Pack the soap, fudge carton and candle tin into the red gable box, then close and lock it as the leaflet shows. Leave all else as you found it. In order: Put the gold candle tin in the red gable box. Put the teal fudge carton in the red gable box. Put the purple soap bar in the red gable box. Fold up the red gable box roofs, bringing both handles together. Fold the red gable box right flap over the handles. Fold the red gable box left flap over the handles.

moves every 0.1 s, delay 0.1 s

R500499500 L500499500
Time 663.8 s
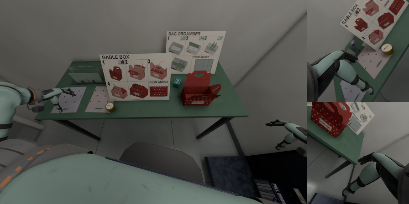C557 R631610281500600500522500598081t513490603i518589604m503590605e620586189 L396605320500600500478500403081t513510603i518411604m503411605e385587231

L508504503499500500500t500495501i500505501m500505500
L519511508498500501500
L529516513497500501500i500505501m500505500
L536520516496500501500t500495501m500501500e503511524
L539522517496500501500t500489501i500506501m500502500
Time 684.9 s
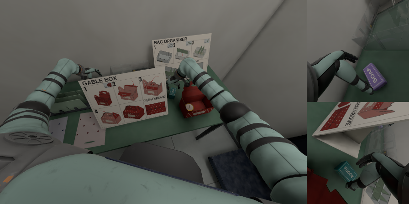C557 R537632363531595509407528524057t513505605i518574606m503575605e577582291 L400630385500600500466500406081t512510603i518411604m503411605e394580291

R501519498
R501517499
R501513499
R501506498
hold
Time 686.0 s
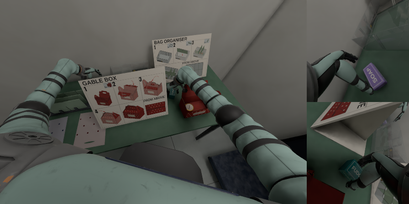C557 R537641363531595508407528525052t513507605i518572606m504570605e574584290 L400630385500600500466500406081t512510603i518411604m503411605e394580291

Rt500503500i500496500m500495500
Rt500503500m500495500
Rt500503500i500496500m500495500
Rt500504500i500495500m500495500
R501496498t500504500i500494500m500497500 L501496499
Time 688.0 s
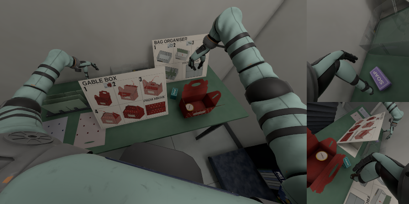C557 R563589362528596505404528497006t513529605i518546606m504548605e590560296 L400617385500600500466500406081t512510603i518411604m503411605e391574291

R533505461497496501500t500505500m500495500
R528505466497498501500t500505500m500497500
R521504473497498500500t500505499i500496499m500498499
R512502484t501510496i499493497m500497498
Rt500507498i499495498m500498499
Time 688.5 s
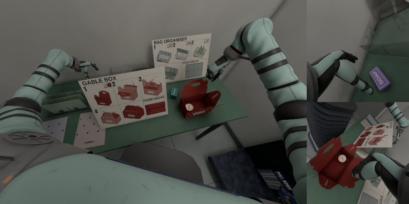C557 R579591343528596504404528490000t513534605i518542605m504542605e611566282 L399617385500600500466500406081t512510603i518411604m503411605e391574291

Rt501504499i500498499m500499500
Rt501504499
Rt501503499i501500500
hold
R501500498t501503499i500501500m500501500
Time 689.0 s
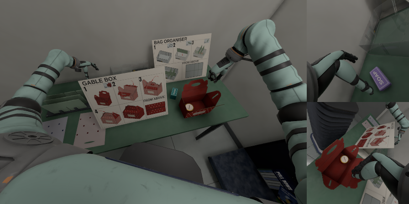C557 R580591343528596503404528490000t512533605i518540605m503541605e611566282 L400617385500600500466500406081t512510603i518411604m503411605e391574291

R501500498m500501500
R501499498m500500499 L500498498
Rt501504499m500499500
Ri500500499m500499500
Rt501504498
hold
B495499501
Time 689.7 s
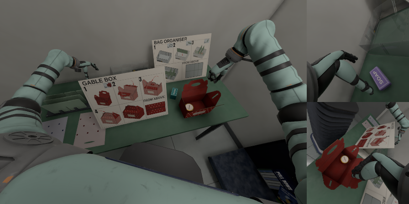C557 R580591342528596503404528490000t512533605i518540605m503541605e611567282 L399617385500600500466500406081t512510603i518411604m503411605e391574291

Rt501505499 B489497502
B489497502
hold
Rt501504499
Ri500501500
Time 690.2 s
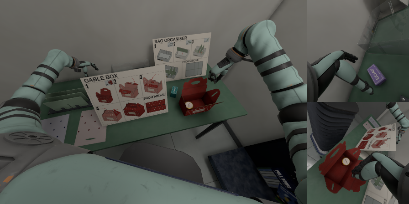C557 R580591343528596504404528490000t512533605i518540605m503541605e612567283 L399616385500600501466501406081t512510603i518411604m503411605e390574292

hold
hold
hold
Rt500504498
hold
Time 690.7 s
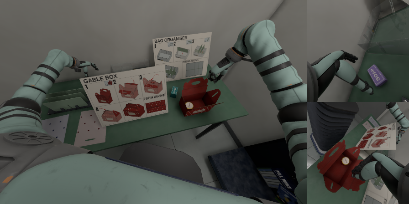C557 R580591342528596503404528490000t512533605i518540605m503541605e611567281 L399617385500600500466500406081t512510603i518411604m503411605e391574290

hold
hold
R487502508501502500500t501502499i501502500m500501500
R473504515502504499500t500491501i502516503m500510501
R464505520502506498500t500476501i502528503m499526502
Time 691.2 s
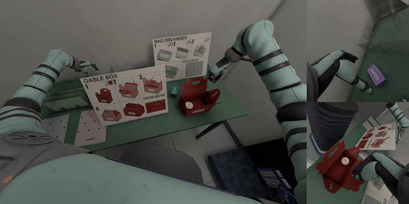C557 R577592344527596503404528491000t511533604i518540605m503541605e609567283 L399617385500600500466500406081t512510603i518411604m503411605e391574291

R460505524503507498500t500471500i501531501m500527501
R458506525504506499500i499523498
R457508525504506499500t501489499i499515497m501512498
R459512524504507498500i499506498
R462518523505508498500
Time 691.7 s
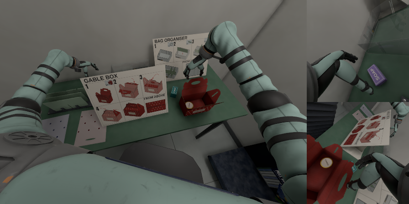C557 R556596357531595503405531503055t512505604i519573606m503571606e591567293 L399617385500600500466500406081t512510603i518411604m503411605e391574291

R469528518505508498500
R477537513505508498500t500501500
R487544507505508499500i499499500
R495547502504507499500
R499542499504505499500
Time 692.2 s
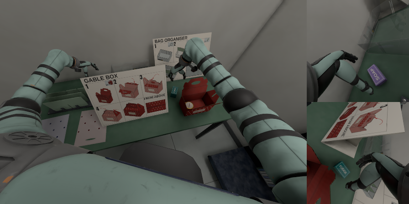C557 R541614367535594504408534520058t512504604i518575606m504575605e576571296 L400617385500600500466500406081t512510603i518411604m503411605e391574290

R500532498503504499500
R501517498
R501504498501501500500
hold
hold
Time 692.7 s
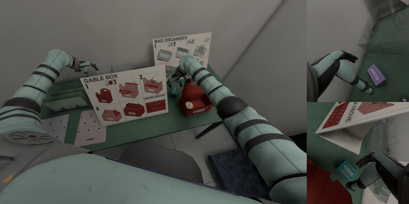C557 R540629367537593505410534527058t512504604i517574606m504575605e573577294 L400617385500600500466500406081t512510603i518411604m503411605e391574291

hold
R500509498500499500500
R500520498
R501522498501499500500
R501520498501499500500
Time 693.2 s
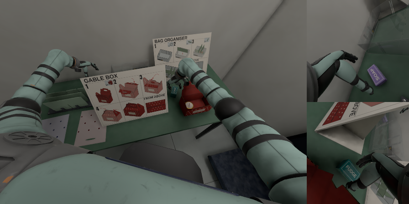C557 R540635367537593505410534526058t512504604i517574606m504575605e572578293 L400617385500600500466500406081t512510603i518411604m503411605e391574291

R501518498
R501514498
R500507498
R500501499
hold
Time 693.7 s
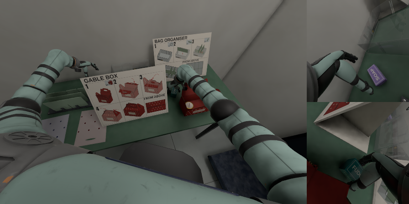C557 R540643367537593506410534526058t512504604i517574606m504575605e568580293 L400617385500600500466500406081t512510603i518411604m503411605e391574291

R501498498
Rt500503500i500499499m500497500
Rt500506500i500497499m500495500
R501499498i500495500m500495500
Rt500505500i500494500m500495500
Rt500505500i500494500m500495500
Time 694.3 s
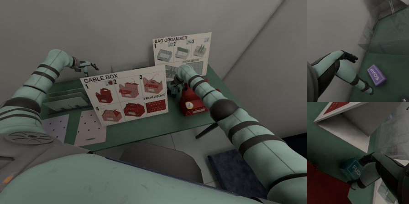C557 R540643367537593506410534526050t512509604i517571605m504570605e568580293 L400617385500600500466500406081t512510603i518411604m503411605e391574291

Ri500495500m500495500
Rt500504500i500495500m500495500
Rt500499500i501500500m499500500
Rt500505500i500498500m499500500
Rt501511499i500495500m500498500
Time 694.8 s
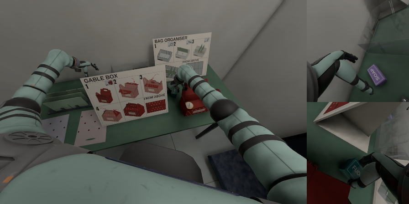C557 R540643367537593506410534526041t512511604i518566605m504565605e568580293 L400617385500600500466500406081t512510603i518411604m503411605e391574291

Rt501515498i500492499m500496499
Rt501512498i500492499
Rt501513498i500489499m500493499
hold
hold
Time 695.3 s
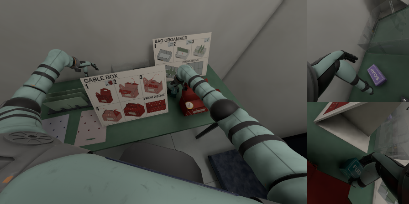C557 R540643367537593506410534526038t513515604i518565605m503565605e568580293 L400617385500600500466500406081t512510603i518411604m503411605e391574291

R501498498
hold
R501492498
R501483497
R501474498
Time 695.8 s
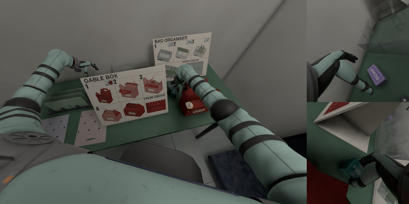C557 R540642367537593506410534526037t513515604i518564606m503564605e568580293 L400617385500600500466500406081t512510603i518411604m503411605e391574291

R502467499
R505461500499498500500
R510457503498496500500
R514455507497494500500
R517453508496494501500
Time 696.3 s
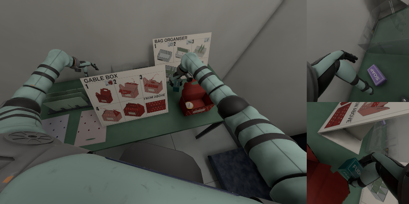C557 R542624368537593506409534523037t513514604i518564606m503564605e574575295 L400617385500600500466500406081t512510603i518411604m503411605e391574291

R518453508496494501500
R518453508497493500500
R519453505497492500500
R522454500496492500500
R525464490496493500500
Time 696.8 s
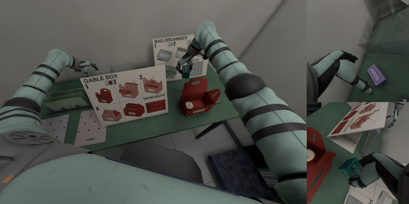C557 R553597373534594505406534506037t513514604i518564606m503564605e570550301 L400617385500600500466500406081t512510603i518411604m503411605e391574290

R528479477498494500500
R532491468499496500500
R533500462498497500500
R531506458497497500500
R529508457497497500500
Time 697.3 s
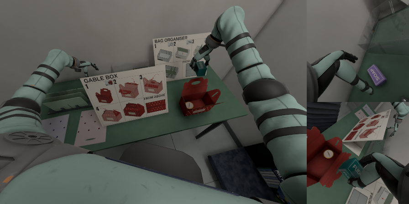C557 R567589362534594505406534497037t513514604i518564606m503564605e588562296 L400617385500600500465500406081t512510603i518411604m503411605e391574290

R526509459497497500500
R522508466497498500500
R517505475
R509503486498500500500
hold
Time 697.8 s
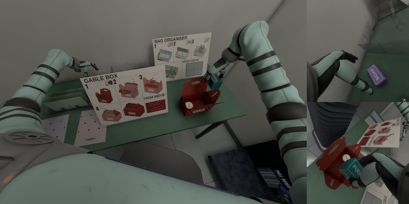C557 R580593344534594505406534491037t513514604i518564606m503564605e608570283 L399617385500600500466500406081t512510603i518411604m503411605e391574291

hold
hold
hold
hold
R502515497
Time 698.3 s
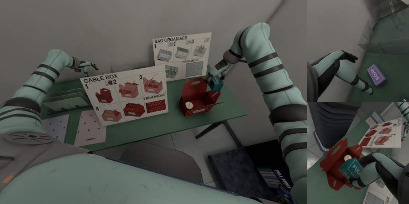C557 R581594343534594503407534491037t513514604i518564606m503564605e609570282 L399617385500600500466500406081t512510603i518411604m503411605e391574291

R502532497
R501539497
R501540497
R500540498500499500500
R500540498
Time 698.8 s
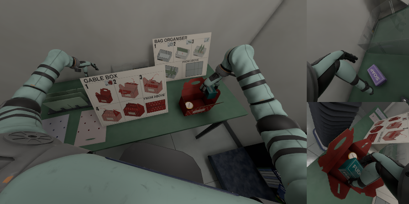C557 R581615342534594503406534490037t513514604i518564606m503564605e604584278 L399617385500600500466500406081t512510603i518411604m503411605e391574291

R500540498e482525493
R500539498
R500536498
R500532499
R501524499
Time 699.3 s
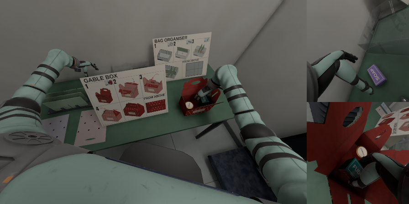C557 R581636342534594503406534490037t513514604i518564606m503564605e596594275 L399617385500600500466500406081t512510603i518411604m503411605e391574291

R501516498t501510499i499493499m501497499
R500507499t500503500i500498500m500499500
R500500499501500500500t500499500i500501500m500501500
Rt500499500i500501500
Rt500498500i500502500m500502500
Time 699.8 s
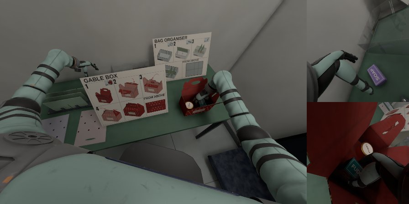C557 R581641342534594503407534490040t513513605i518565606m503565606e595596274 L399617385500600500466500406081t512510603i518411604m503411605e391574291

Rt500498500i500503500m500503500
Rt500496500i500504500m500504500
hold
hold
hold
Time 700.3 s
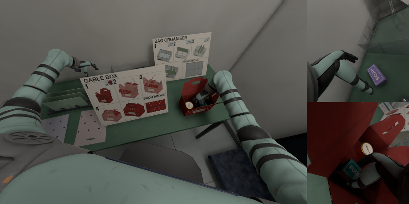C557 R581641342534594503407534490048t513509605i518569606m503569606e595596274 L399617385500600500466500406081t512510603i518411604m503411605e391574291

hold
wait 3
R500499499
hold
hold
R501487499 L503513503500502500500
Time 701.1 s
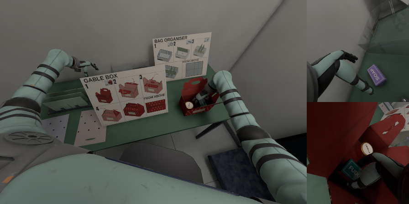C557 R581641342534594503407534490048t513508605i518569606m503569606e595596274 L399617385500600500466500406081t512510603i518411604m503411605e391574291

R501473499 L505529507500503500500
R501462500 L505536508500503500500
R501455499t500501500 L504537506
R504454498 L503534502501501501500
R507456497499501501500t500503500i500498500m500497500 L501529499
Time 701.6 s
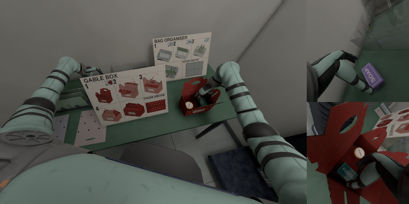C557 R581626342534594504407534490048t513508605i518569606m503569606e599590276 L401632388501600499462500408081t512510603i518411604m503411605e399581296

R511466497499507503500t500505500i500496500m500495500e512483504 L501523499
R516476498498513505500t500505500m500495500 L501518499
R521483497498516507500t500504500i500494500m500494500 L501509498
R523486497498517507500t500504500i500494500m500494500
R522489497498516506500t500504500i500493500m500494500
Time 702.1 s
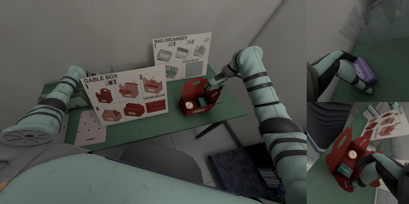C557 R589609341526596496404527508036t513514605i518564606m503562606e609581275 L401645389500600500461500408081t512510603i518411604m503411605e404585298

R518490497499513505500t500504500i500493500m500494500
R510494497499507503500t500505500i500493500m500494500
R504497498t500505500i500493500m500494500
Rt500505500i500492500m500494500
Rt500505500i500492500m500494500
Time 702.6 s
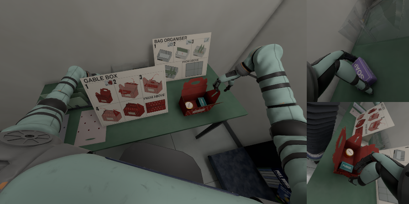C557 R594606341519598490405521523021t513520605i518554606m503554606e612580273 L401645389500600500461500408081t512510603i518411604m503411605e404585298

Rt500505499i500492499m500494499
Rt500506499i500492499m500494499 L501498499
Rt500505500m500494500
Rm500495500
Rt500504500 Lt500498501i500503501m500503500
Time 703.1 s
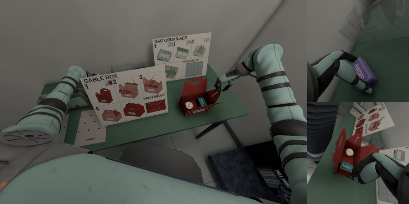C557 R594606340519598490405521522002t513528604i518542606m503544605e612580273 L401645389500600500461500408081t512510603i518411604m503411605e404585298

Rt500505500 Lt500496501i500505501m500505500
Rt500505500 L500499499t501500500
Rt500505500 Li500506500m500505500
Rt500503500 Lt500501500i500501500m500504500
Rt500506498i499496498m500498499 Lm500505500
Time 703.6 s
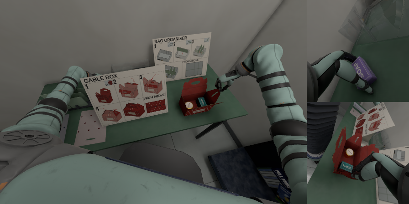C557 R594606341519598490405521522000t513533605i518542606m503541605e612580273 L401645389500600500461500408080t513510603i518417605m503417605e404585299

Rt500504498i499497499m500499499 L501498498m500505500
Lt500499501i500502501m500499500
Rt501504499i500497499 Lt500493502i500505501m500501500
Lt500487503i500509501m500502500
L501494499t500492502i500505500m500502500
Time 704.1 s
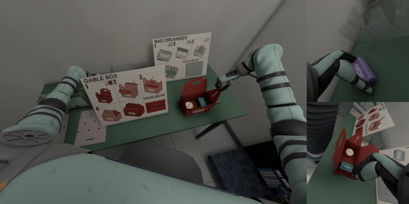C557 R594606340519598490405521522000t512534604i518542605m503541604e612580274 L401645389500600500461500408078t513509604i518419606m503419605e404585298

L501488499i500504501m500503500
L500480499t500494502i500505501
L500475498t500490502i500509501m500506500
L501472498t500489503
R501499498 L501473499t500487503i499509501m500506500
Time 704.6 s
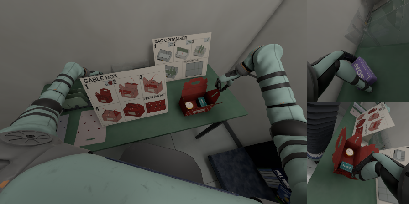C557 R594606340519598490405521522000t513534604i518542605m503541604e612580273 L401635389500600500461500408075t513508604i518420606m503420605e400582296

L501483499
Lt500484503i499509501
hold
hold
R506499499500508503500 L508483496500502500500
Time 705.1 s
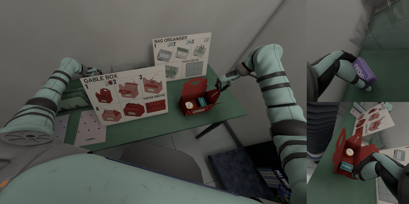C557 R595606340519598490405521522000t513534604i518542605m503541604e612580273 L401632389500600500461500408074t513506605i517420606m503420605e398581296

R513499500499515506500 L517467493500505500500t500487503i500511501m501507500
R515499500498516507500 L523457491500507500500
R514500500498516507500e501504496 L526452491500507500500
R513501500499517506500e500506495 L527451491500507500500
R511501500499517506500 L526451492499508499500
